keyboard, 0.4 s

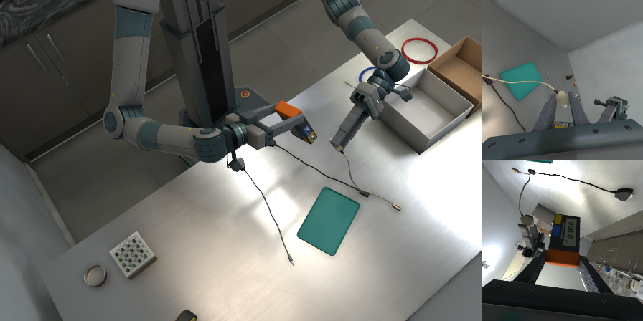R 68 928 646, 76 33 56, -65 32 69, 77. L 203 976 571, -60 37 -71, -40 -91 -13, 30. Camera 1186, -6 88 48, 100 6 0

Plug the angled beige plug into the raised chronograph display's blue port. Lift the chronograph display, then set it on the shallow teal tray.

R> d28 r5 s2 i9 e6 j2 x10 L> a6 r4 w7 k1 q1 j2 x10
